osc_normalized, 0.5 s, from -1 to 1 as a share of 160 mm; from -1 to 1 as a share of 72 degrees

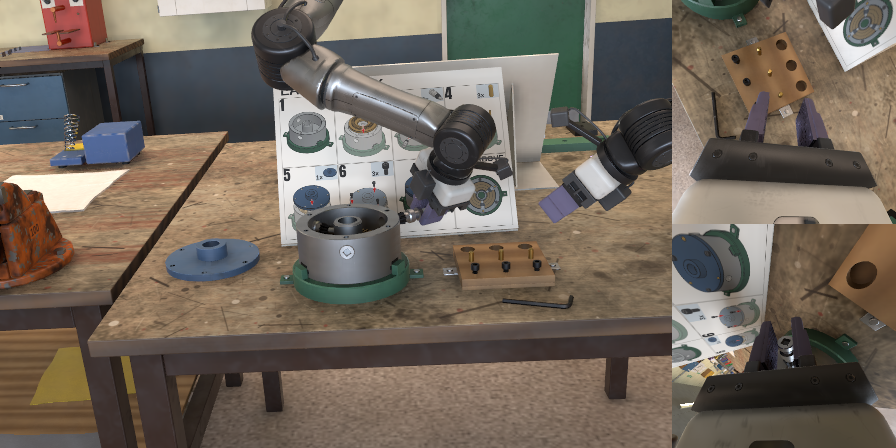R 304 -46 83, -31 -50 -81, 43 69 -59, 21. L 298 163 113, -7 -74 -67, -100 10 0, 36. Base. Camera 1381 438 499, -80 -49 -34, -50 86 -7

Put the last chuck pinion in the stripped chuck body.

[0.179, -0.111, -0.005, -0.004, -0.002, -0.003, 1.00, -0.003, 0.000, -0.001, 0.000, 0.000, 0.000, 0.24, 0.000, 0.000, 0.000]
